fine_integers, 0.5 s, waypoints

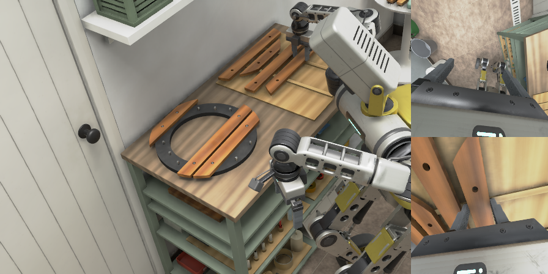R 4 -675 38, -1 0 -100, -58 81 1, 47. L 421 250 303, 0 0 -100, 0 -100 0, 110. Base. Camera 701 1053 1349, -10 -73 -68, -95 26 -14
432,-67510,3780,9580,-29863,-75,4732,42056,24995,30277,-31400,-5,-25,11000,0,0,0

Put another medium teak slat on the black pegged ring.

3478,-66647,7537,9577,-29870,-71,3730,42057,24994,30277,-31399,-6,-25,11000,0,3,0
